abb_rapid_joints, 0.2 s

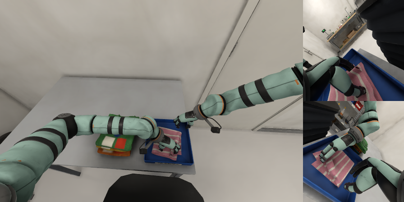R joints 109 54 -133 115 -28 8 106, 395 -122 88, 0 -3 -100, 11 99 -3, 26, tips 13 20 105, 17 59 105, 3 59 105. L joints 55 32 -76 109 79 -54 4, 297 -57 21, -7 -7 -100, 7 100 -7, 52, tips 13 -8 104, 18 -72 105, 4 -73 105. Torso joints 272. Base. Camera 124 6 595, 64 6 -77, 8 -100 -1
T_ROB_R: MoveAbsJ [108.6,54.3,-132.9,115.1,-27.8,7.7,106.4], vmax, fine, tool0;
T_ROB_R: g_MoveTo 26.1;
T_ROB_R: Set_thumb [12.6,20.0,104.8];
T_ROB_R: Set_index [17.5,58.7,105.4];
T_ROB_R: Set_middle [3.0,58.8,104.9];
T_ROB_L: MoveAbsJ [54.7,31.6,-76.2,109.0,78.5,-53.5,3.7], vmax, fine, tool0;
T_ROB_L: g_MoveTo 52.0;
T_ROB_L: Set_thumb [13.0,-7.8,104.3];
T_ROB_L: Set_index [17.8,-71.6,105.3];
T_ROB_L: Set_middle [3.5,-73.1,105.4];
Set_torso [271.8];
Set_base [0.0,0.0,0.0];

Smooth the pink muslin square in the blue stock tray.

T_ROB_R: MoveAbsJ [108.6,54.2,-132.8,115.1,-27.8,7.7,106.4], vmax, fine, tool0;
T_ROB_R: Set_thumb [12.6,20.1,104.8];
T_ROB_R: Set_index [17.4,58.8,105.8];
T_ROB_R: Set_middle [3.1,58.9,104.9];
T_ROB_L: MoveAbsJ [54.7,31.0,-76.3,108.6,78.1,-53.5,3.9], vmax, fine, tool0;
T_ROB_L: g_MoveTo 80.6;
T_ROB_L: Set_thumb [13.0,16.6,100.8];
T_ROB_L: Set_index [17.8,-82.7,105.3];
T_ROB_L: Set_middle [3.6,-85.3,104.3];
Set_base [0.0,0.1,0.0];
